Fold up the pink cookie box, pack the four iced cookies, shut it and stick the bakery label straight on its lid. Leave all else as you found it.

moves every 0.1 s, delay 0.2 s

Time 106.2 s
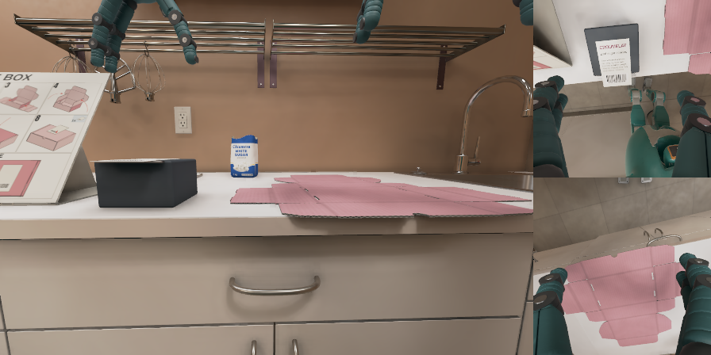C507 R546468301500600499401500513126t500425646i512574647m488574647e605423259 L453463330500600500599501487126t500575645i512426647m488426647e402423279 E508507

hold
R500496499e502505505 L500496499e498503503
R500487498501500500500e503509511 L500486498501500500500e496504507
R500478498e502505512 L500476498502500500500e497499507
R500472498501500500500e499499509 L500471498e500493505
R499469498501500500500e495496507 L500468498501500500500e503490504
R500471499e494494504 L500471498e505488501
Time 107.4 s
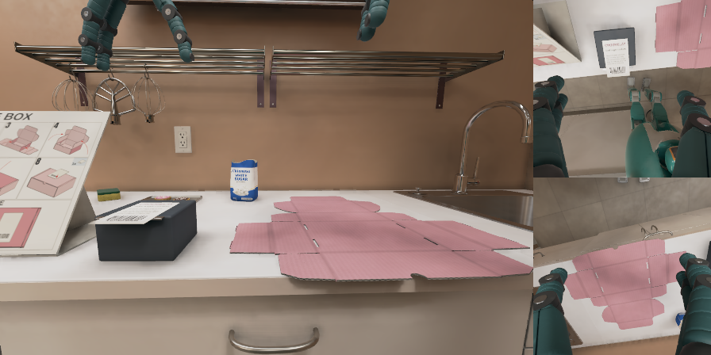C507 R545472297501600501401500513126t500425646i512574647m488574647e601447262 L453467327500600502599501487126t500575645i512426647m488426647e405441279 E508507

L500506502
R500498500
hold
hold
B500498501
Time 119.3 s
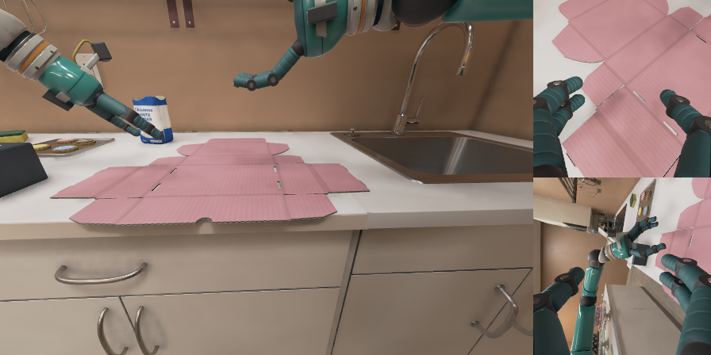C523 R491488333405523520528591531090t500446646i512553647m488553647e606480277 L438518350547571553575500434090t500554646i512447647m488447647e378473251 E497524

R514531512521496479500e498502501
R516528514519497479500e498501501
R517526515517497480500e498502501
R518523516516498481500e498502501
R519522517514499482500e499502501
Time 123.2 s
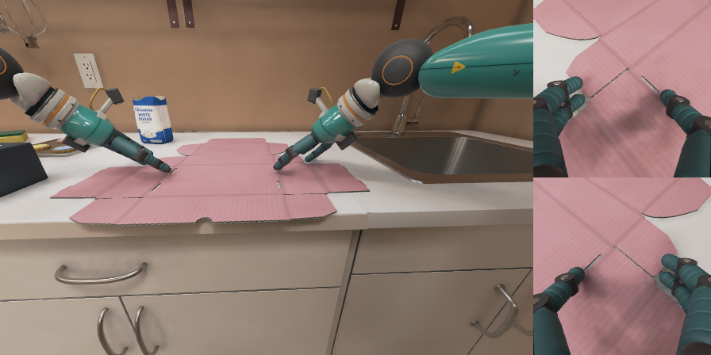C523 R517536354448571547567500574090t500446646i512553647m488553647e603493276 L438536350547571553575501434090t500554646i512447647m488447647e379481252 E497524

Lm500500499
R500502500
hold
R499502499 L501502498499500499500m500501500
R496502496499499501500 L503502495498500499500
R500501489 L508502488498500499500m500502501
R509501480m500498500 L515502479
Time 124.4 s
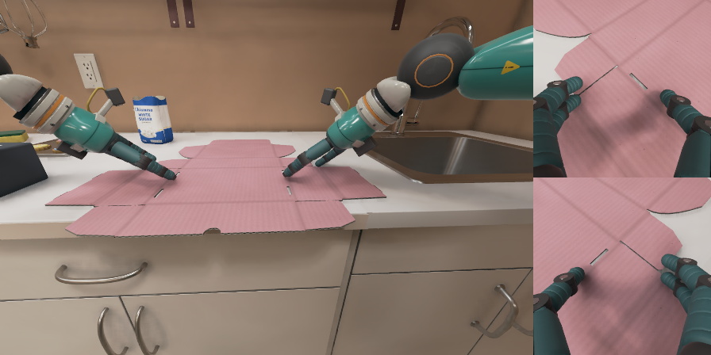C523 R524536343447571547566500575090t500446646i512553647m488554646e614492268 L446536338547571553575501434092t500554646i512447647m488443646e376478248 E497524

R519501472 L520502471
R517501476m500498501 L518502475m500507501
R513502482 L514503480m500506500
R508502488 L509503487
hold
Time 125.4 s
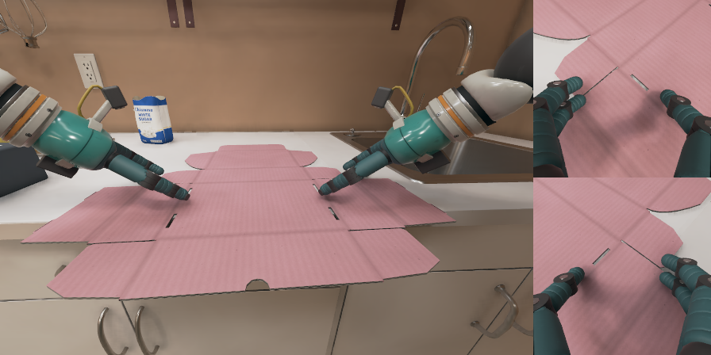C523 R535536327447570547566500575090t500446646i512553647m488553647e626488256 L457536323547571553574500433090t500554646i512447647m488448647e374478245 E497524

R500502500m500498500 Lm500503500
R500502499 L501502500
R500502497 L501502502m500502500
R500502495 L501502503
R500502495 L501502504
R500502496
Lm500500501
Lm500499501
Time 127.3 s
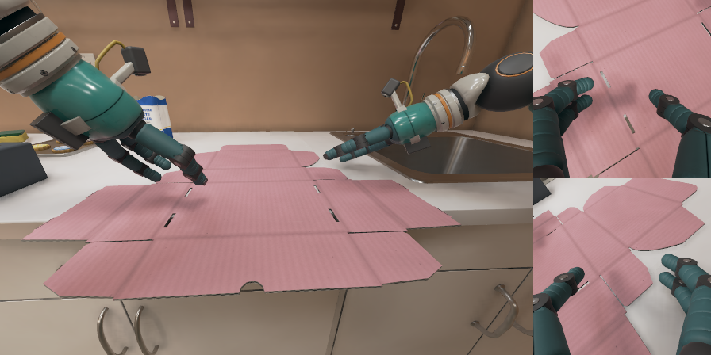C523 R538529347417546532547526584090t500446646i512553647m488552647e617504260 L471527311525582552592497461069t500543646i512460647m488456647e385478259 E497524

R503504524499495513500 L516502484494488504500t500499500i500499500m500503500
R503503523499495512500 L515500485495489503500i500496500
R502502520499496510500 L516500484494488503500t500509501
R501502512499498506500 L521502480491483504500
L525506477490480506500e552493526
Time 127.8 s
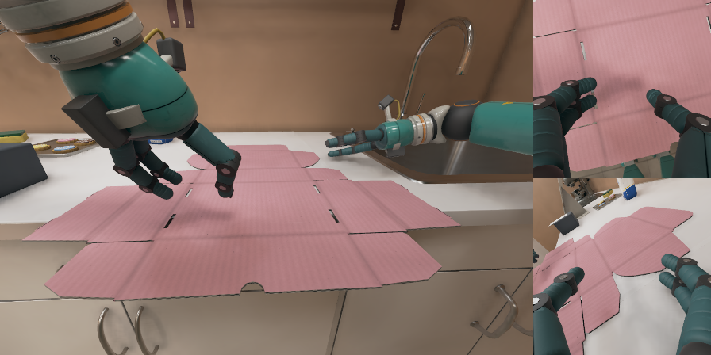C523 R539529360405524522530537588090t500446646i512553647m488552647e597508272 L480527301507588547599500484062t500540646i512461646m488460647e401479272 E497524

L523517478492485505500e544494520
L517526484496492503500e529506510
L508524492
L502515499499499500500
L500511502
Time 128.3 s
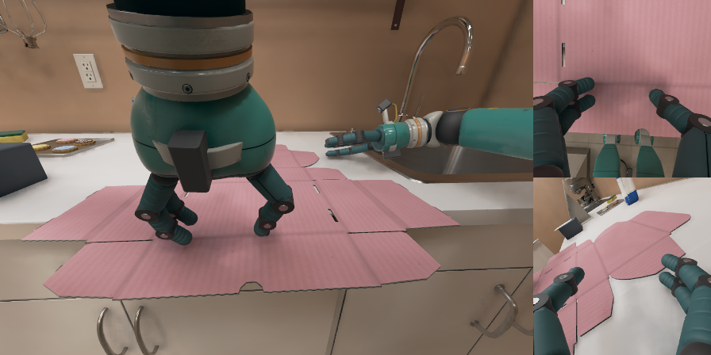C523 R539529361405522522529538588090t500446646i512553647m488552647e595508274 L490535292492593537600506506063t500541646i512460646m488460647e420481280 E497524

L500511502
L500511502
L499511502
hold
R497500500
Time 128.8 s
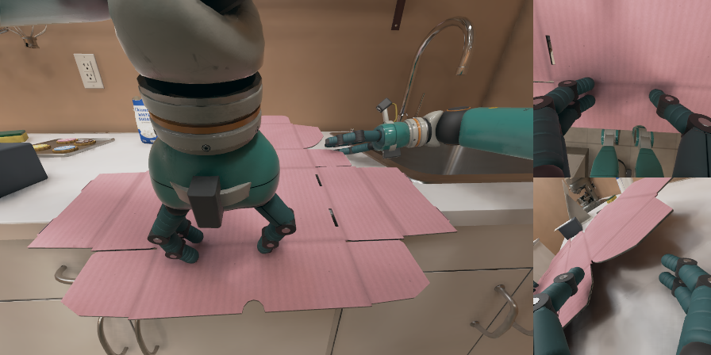C523 R539529361405522522529538588090t500446646i512553647m488552647e595508274 L490541293492593536600506506064t500541646i512460646m488460647e420484280 E497524

R486500499
R473500499 L500501500500500500500
R467500499
R467500499
R467501498
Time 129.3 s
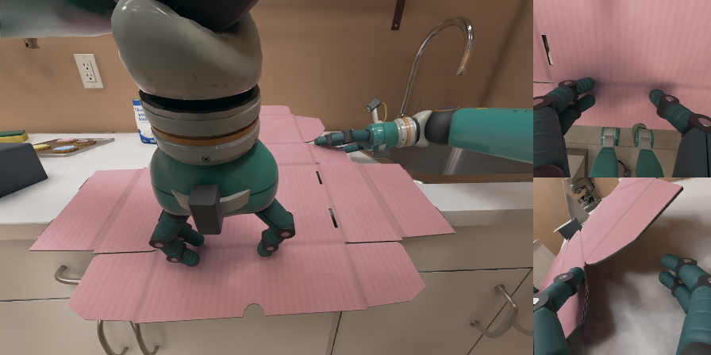C523 R530529361405522522529538588090t500446645i512553647m488552647e593510274 L490541293493593537600505506064t500541645i512460646m488460647e420484280 E497524

R470501498 L500497501t500501500
R483500499 L499479501
R495499500 L499463502501502500500
L498467507505509499500
L496481513509517498500
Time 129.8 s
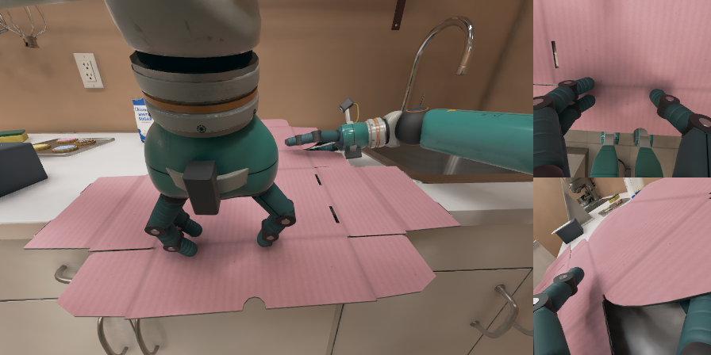C523 R518529360405522522529538588090t500446645i512553647m488552647e590512274 L490533293493593537600505505064t500542645i512460646m488460647e419479280 E497524

L494491519512522498500t500499500
L494496522513524498500e467503486
L494498524513524497500
L494498523513524496500
Ri500500499 L494498522513524497500
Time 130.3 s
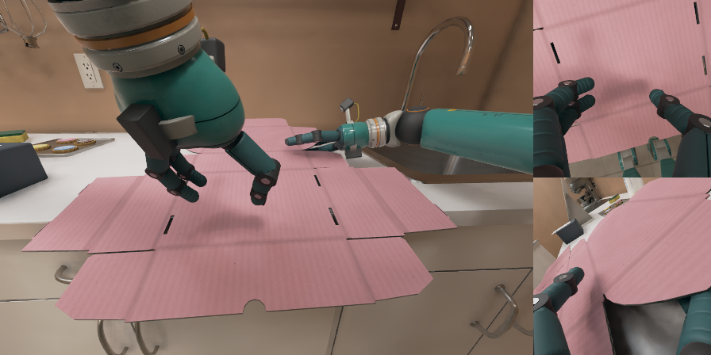C523 R518529360405522522529538588090t500446645i512553647m488552647e590512274 L487527304514583554595505468064t500541645i512460646m488460647e404477274 E497524

L494502519512522497500
L495514517510517497500
L496523514506511498500
L498522508503506499500
L500516502
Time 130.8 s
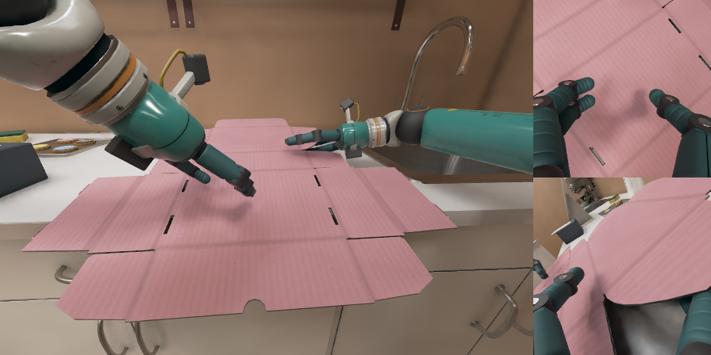C523 R518529360405522522529538588090t500446645i512553646m488552647e590512274 L485532314537572559579510439064t500541645i512460646m488460647e391481264 E497524

Ri500500501 L500514499
L500514499
L500512499t500501500m500501500
Lm500502500
Lm500503500
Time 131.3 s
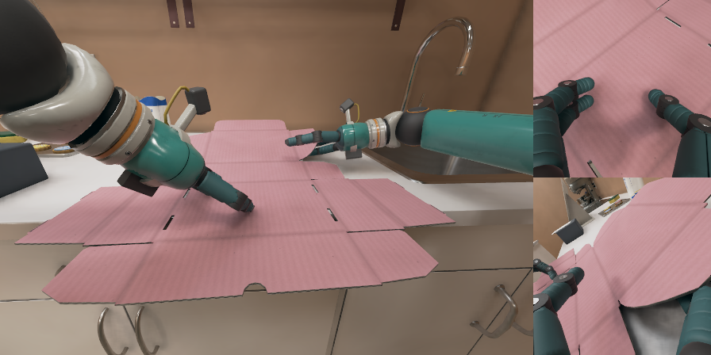C523 R518529360405522522529538588090t500446645i512554647m488552647e590512274 L485536315539570560577511437063t500540645i512460646m488458646e390485263 E497524

Ri500498500 Lt500503501m500504501
R499496500502499499500t500505500i500499500m500495500
R498482495504495498500t500512500i500500501m500488500 Lt500503501m500505501
R498470488507491497500i500500501m500488500
R500468479511490496500t500508500i500499500m500488500 Lt500504501m500506501
R503475472514490495500t500504500i500500499m500495500
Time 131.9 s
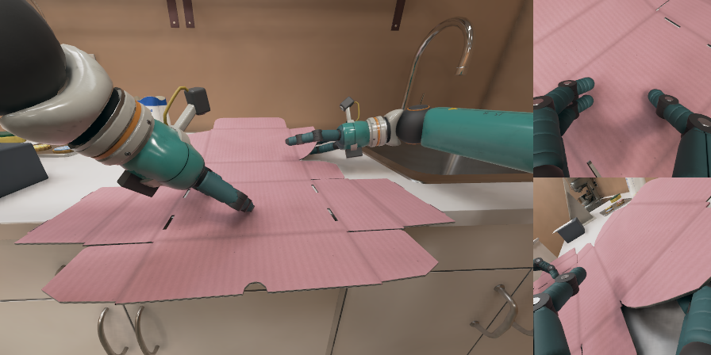C523 R518525358404523518526535590080t500453646i512556647m488545647e592510275 L485536315539570560577511438064t500540645i512460646m488458646e390485263 E497524

R504488465518488493500t500503500i500500499m500500499 Lm500506501
R504502463521487491500t500504500i500501500m500500499 Lt500504500
R502515465522488491500t500504500m500499500 Lt500505500m500507500
R501523469522490492500i500493501m500495500
R501527477520492493500t500513498i500483502m500486500
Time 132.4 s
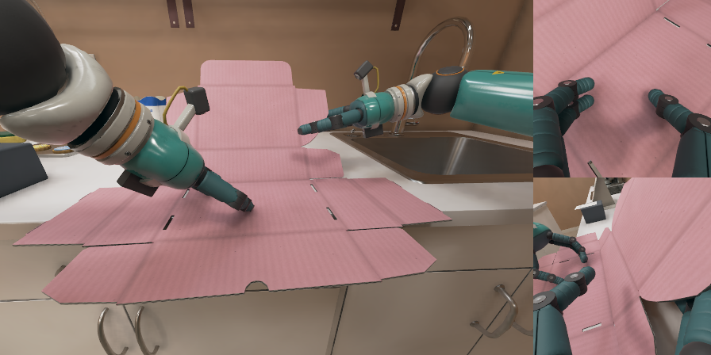C523 R520518341405531508509503600074t500461646i512559646m488545646e605510267 L485536315539570560577511438063t500540646i512460646m488458647e390485263 E497524

R501528482518492494500t500525493i500473501m500476497e500521484
R501525488514497495500t500530490i500470499m500472495e491533481
R499519493509507497500t500489502i500488500m500500501e496530477 Lm500507500
R498513496505514498500i500493499m500509502e507519476 Lm500506501
R498510497503516499500m500513502
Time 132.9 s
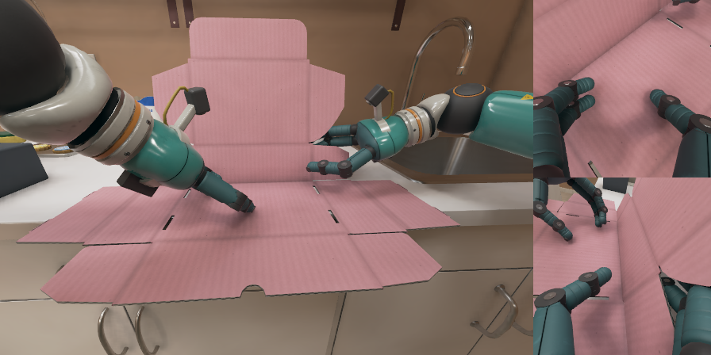C523 R521530332408537511499470596027t500487639i512537647m488526644e606522257 L485536315539570560577511437065t500542645i512460646m488460646e390484263 E497524

R498512497501514499500i500495499m500508501
R498513498500508500500 Lt500502501
R499514499 Lt500501501m500505500
R500514500i500495499m500500499
R500514499i500495500m500497500 Lm500505500
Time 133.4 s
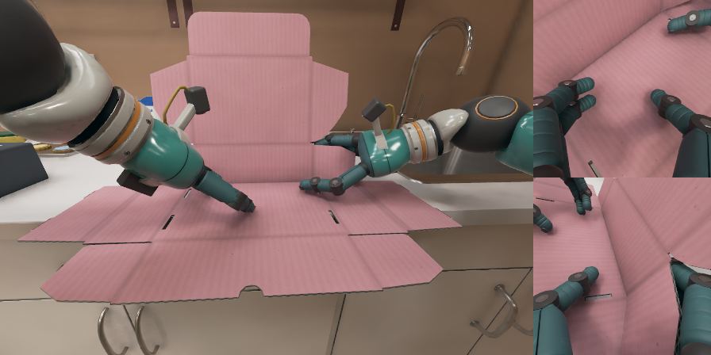C523 R520534331413538531517466592058t500463645i512537646m488540647e609526250 L485536315539570560577511437065t500542645i512460646m488461647e390484263 E497524

R500514499t500502500i500497500m500499499
Rt500505500i500495500m500496500 Lm500505500
Rt500507499i500493499m500495499 Lt500501500
Rt500504500i500494500m500498500
Rt500501500i500496500
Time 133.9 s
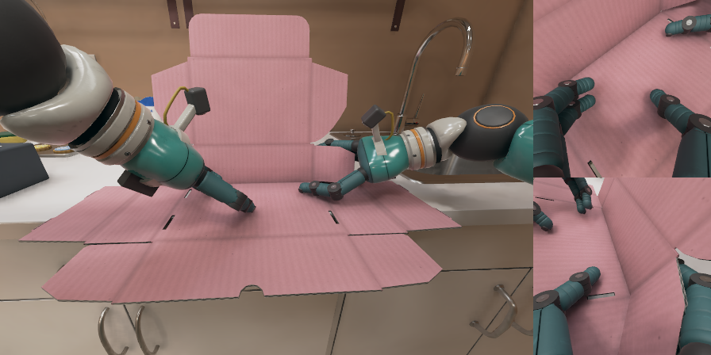C523 R520535331412537530518467593054t500467645i512538646m488537647e609526250 L485536315539569560577511437064t500542646i512460646m488460647e390485263 E497524

Rt500497501i500497500m500503500 Lt500499500i500502500
Rt500496501i500498500 L491502499498499499500t500495500i500505500m500506500
Rm500503500 L479491498499501497500m500505500
R501511499t500496501 L466487499502504491500t500495500i500504500m500504500e464480464
R501511496t500496501i500498500 L458489502505508485500t500492499i500506499m500507499
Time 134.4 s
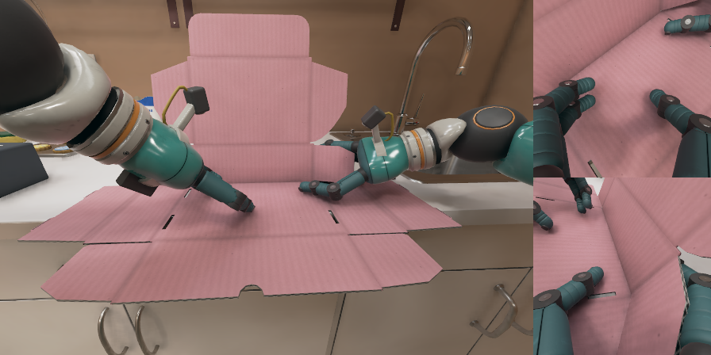C523 R519535331412537530518467593052t500469644i512538647m488537646e609526250 L483535315540570560577510437059t500539645i512463646m488464647e386482260 E497524

R501511495 L453496502507510482500t500499500i500501500m500501500
Rm500501500 L452499503507510481500t500500501
Rt500494501i500497500 L453499503507510482500t500502500
L454498505508509482500
L461500512507508484500
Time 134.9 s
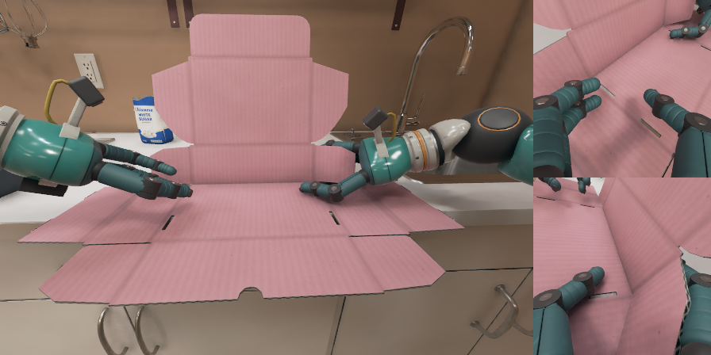C523 R520536330412537531518467593052t500471644i512539647m488539646e609527248 L460532315565549558567498426052t500535646i512466646m488467647e369472235 E497524

L470504521504507488500
L486506530502505493500
L505507534
L524505525
L538502511
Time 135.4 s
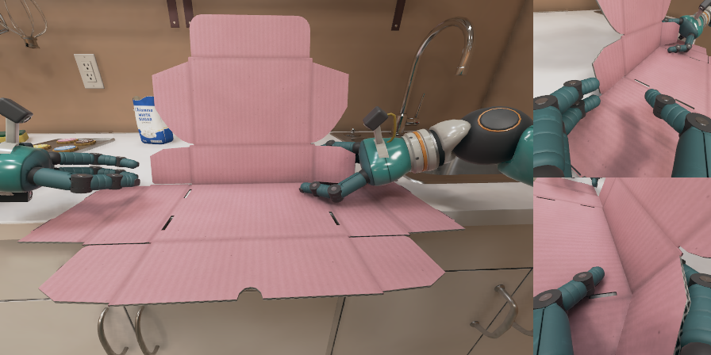C523 R520536330412537531518467592052t500470644i512540647m488539646e609527248 L445532325580529552556492418052t500535645i512466646m488466647e372473242 E497524

L534499492
L518497475
L508496468
L512498467
L522499473i500503500
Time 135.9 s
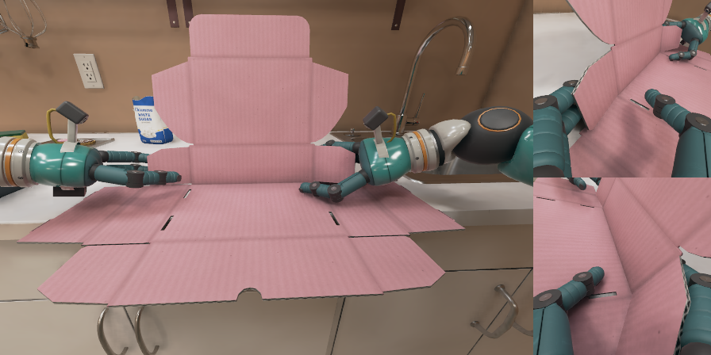C523 R520536329412537530518467593052t500470644i512539647m488539646e609527248 L458532323580529553557492418053t500536645i512464647m488466647e372476241 E497524

L529500481500500500500i500504500
L534500491i500505500
L534500502i500506500
L531501513
L525502520i500503500
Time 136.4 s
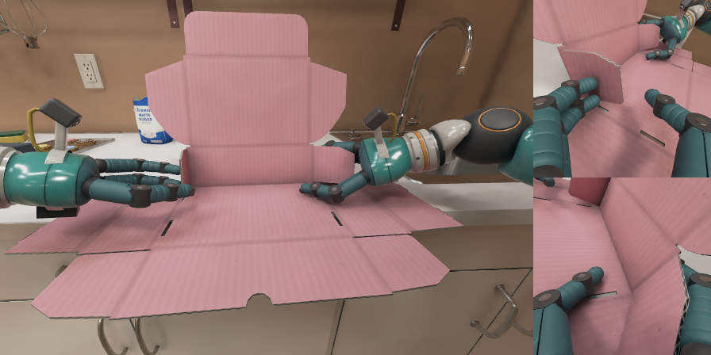C523 R520536329412537530518467593052t500470644i512539647m488539646e609527248 L472532313580529553557492418053t500535645i512465647m488466647e372490238 E497524

L516501518
L506501509i500499500
Li500498500
hold
Li500498500
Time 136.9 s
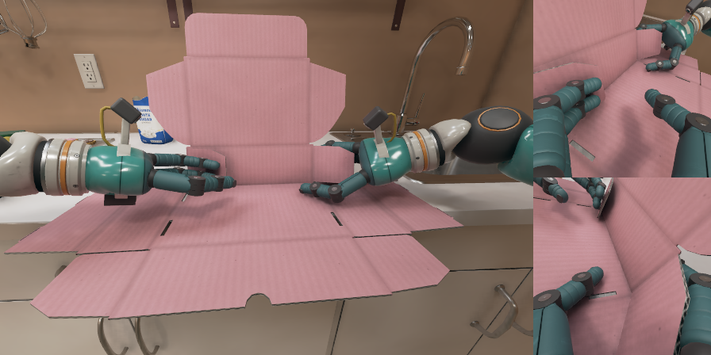C523 R520536329412537530518467593053t500469644i512539647m488539646e609527248 L481532320580529552557492418051t500535645i512468647m488466647e377494245 E497524

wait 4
L500501501
hold
L500501501
L500501501m500498500
hold
L498501499
R501513500 L490500489
R501514500 L480499481
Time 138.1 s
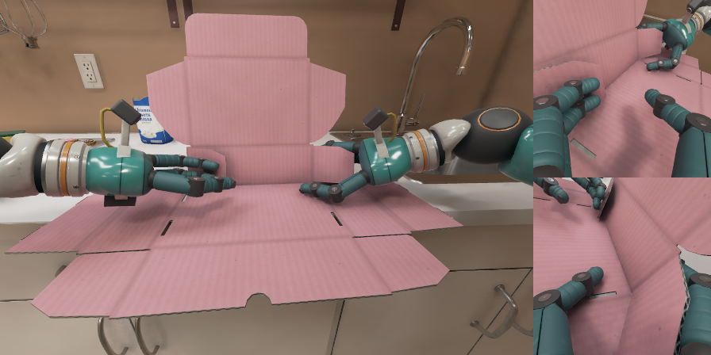C523 R520536329412537530518467593053t500469644i512539647m488539646e609527248 L480532320580529553557492418052t500535645i512466647m488466647e377494245 E497524

L472499483
L470499487t500495501i500505500m500505500
L477496477500502499500t500489501i500512500m500512500
L489493462500505498500t500489500m500512500
L506494455500509497500t500494499i500505499m500505499
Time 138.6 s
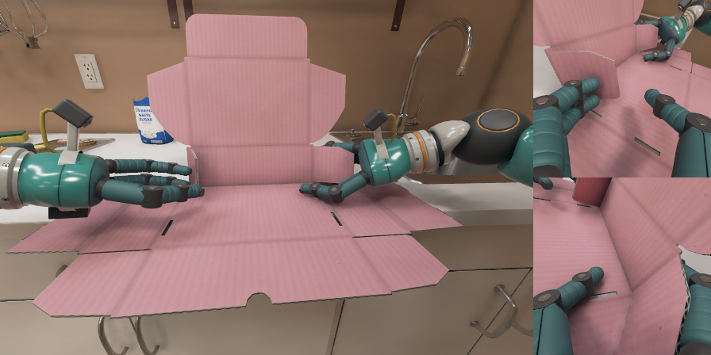C523 R520536329412537530518467593052t500470644i512539647m488539646e609527248 L468531311580529553557492418048t500533646i512468647m488467647e369484234 E497524

L520495455500512496500t500483494i500513496m500513496
L527497457499513495500t500495499i500504499m500504499
L528498457499513495500t500489497i500509498m500509498
L528498456499513496500t500507503i500495502m500496502
L528499457499512496500i500495502m500496502
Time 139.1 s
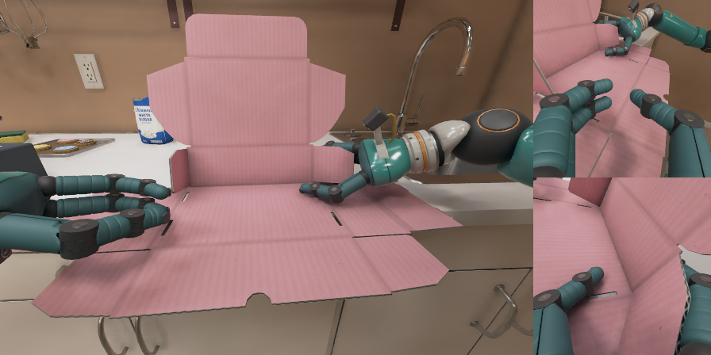C523 R519536329412537530518467593052t500470644i512539647m488539646e609527248 L475529287590524537540489409018t500517643i512482645m488481645e367481230 E497524

L529503460499509494500
L528509465498505492500
L522514478497497491500e506553483
L515518490497490490500e509561468
L512521496497486490500e514565455
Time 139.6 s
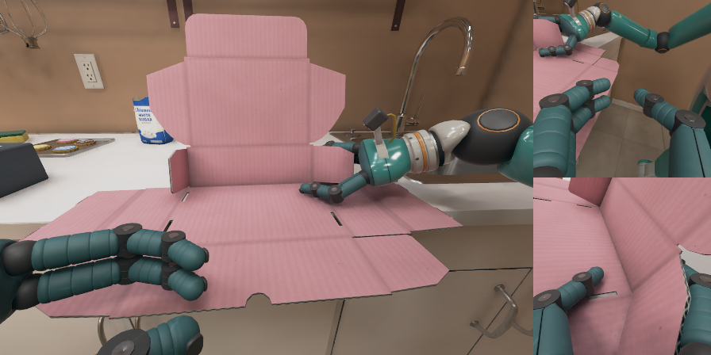C523 R519536329412537530518467593052t500470644i512539647m488539646e609527248 L491531265596514522525483405027t500523646i512478647m488478647e369497228 E497524

L513524499496482489500e524569444
L516529502494479487500
L520526515495482489500
L523519528497489494500
L521510533
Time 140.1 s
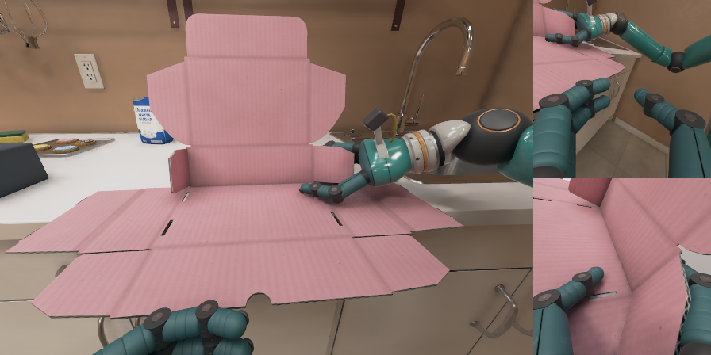C523 R520536329412537530518467593052t500470644i512540647m488539646e609527249 L499543264587497549546468417028t500523646i512478647m488478647e385532203 E497524

L516504529
L509501519500499500500
hold
hold
hold
